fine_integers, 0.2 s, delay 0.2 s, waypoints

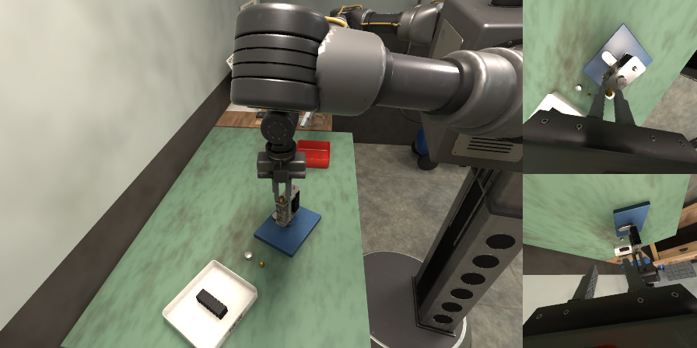R 471 -11 236, 23 73 -64, -95 30 0, 45. L 447 243 158, 0 0 -100, -97 -24 0, 17. Camera 299 743 640, 29 -73 -62, -94 -32 -7
47112,-1062,23581,-13905,19035,6485,4532,44714,24255,15833,-24716,19376,-5,1710

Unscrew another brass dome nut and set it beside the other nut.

47074,-1063,23594,-13947,19036,6443,4532,44768,24277,15437,-14293,27954,-8,1710
